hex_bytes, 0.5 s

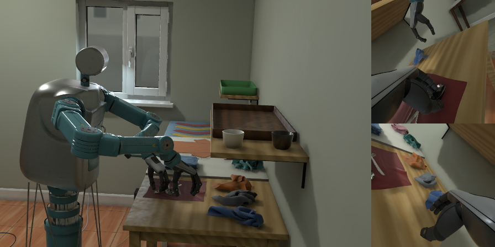R 21 610 1639, 0 100 0, 93 0 37, 47, tips 15 16 125, 21 78 126, 4 78 125. L -96 683 1878, 6 100 -4, -78 7 62, 28, tips 15 -25 125, 21 -68 125, 4 -68 125. Base. Camera 710, 1 21 98, 100 -4 0

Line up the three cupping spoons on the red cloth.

75B7997DF80080080083080080080080080080080080080080180B863800800800B68800800800800800800800800800800800800
